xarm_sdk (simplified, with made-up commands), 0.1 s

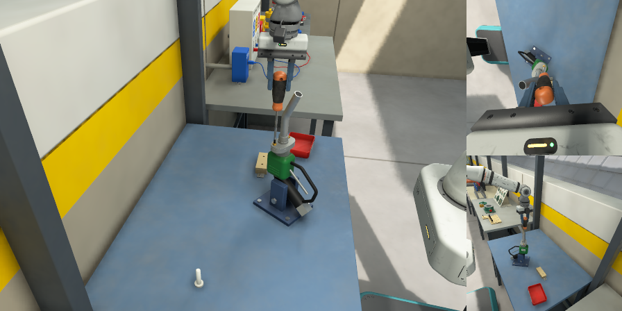R 558 -31 397, 1 0 -100, 99 13 1, 33. Base. Camera 448 816 744, 22 -81 -55, -97 -26 0
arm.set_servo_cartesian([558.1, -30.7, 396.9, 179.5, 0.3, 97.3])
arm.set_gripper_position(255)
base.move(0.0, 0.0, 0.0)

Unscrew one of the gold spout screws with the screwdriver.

arm.set_servo_cartesian([557.2, -30.9, 393.7, 179.6, 0.3, 128.5])
arm.set_gripper_position(181)
